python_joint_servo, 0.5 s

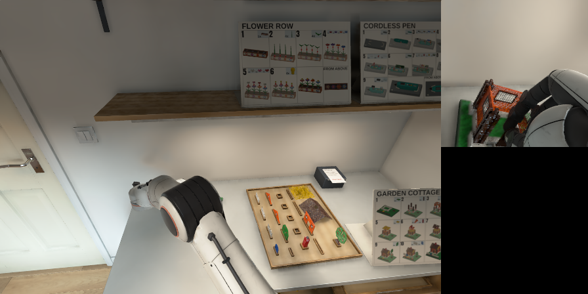R joints -37 52 79 -84 70 110, 741 271 62, 27 -11 -96, 62 -74 26, 0, tips 24 72 171, 32 89 177, 7 45 138, -13 47 96, -28 49 86. Torso joints 536. Base. Camera 31 150 823, 84 -7 -54, -9 -100 0
arm.servo_j([-0.641, 0.909, 1.371, -1.470, 1.213, 1.921])
arm.gripper.move(0.000)
arm.move_thumb(0.024, 0.072, 0.171)
arm.move_index(0.032, 0.089, 0.177)
arm.move_middle(0.007, 0.045, 0.138)
arm.move_ring(-0.013, 0.047, 0.096)
arm.move_little(-0.028, 0.049, 0.086)
torso.move(0.536)
base.move(0.000, 0.000, 0.000)

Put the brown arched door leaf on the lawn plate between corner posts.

arm.servo_j([-0.638, 0.910, 1.370, -1.468, 1.211, 1.919])
arm.move_thumb(0.015, 0.084, 0.165)
arm.move_index(0.031, 0.080, 0.174)
arm.move_middle(0.008, 0.040, 0.131)
arm.move_ring(-0.014, 0.047, 0.095)
arm.move_little(-0.027, 0.049, 0.086)
